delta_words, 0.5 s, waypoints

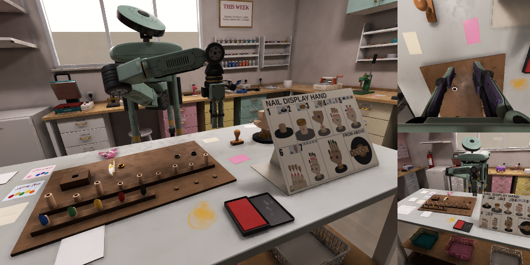R 53 209 703, 0 100 1, 26 1 -97, 40. Base. Camera 378, -2 34 94, 100 6 0

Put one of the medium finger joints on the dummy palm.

R left 157 down 24 near 112 cw 9 tipleft 1
